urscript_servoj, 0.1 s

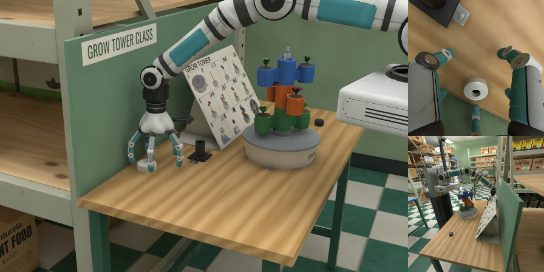R joints -19 74 56 1 50 -65, 706 225 34, -1 0 -100, 10 99 0, 132, tips 0 -74 147, 70 -22 147, 44 60 147, -43 59 147, -70 -23 147. Torso joints 713. Base. Camera -259 1232 655, 57 -73 -37, -78 -62 2
servoj([-0.3319, 1.2916, 0.9847, 0.0097, 0.8674, -1.1419])
rq_move(43)
set_thumb([0.000, -0.074, 0.147])
set_index([0.070, -0.022, 0.147])
set_middle([0.044, 0.060, 0.147])
set_ring([-0.043, 0.059, 0.147])
set_little([-0.070, -0.023, 0.147])
set_torso([0.713])
set_base([0.000, 0.000, 0.0000])

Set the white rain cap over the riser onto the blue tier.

servoj([-0.3318, 1.3216, 0.9633, 0.0097, 0.8559, -1.1419])
rq_move(42)
set_index([0.070, -0.023, 0.147])
set_middle([0.044, 0.060, 0.146])
set_ring([-0.044, 0.060, 0.147])
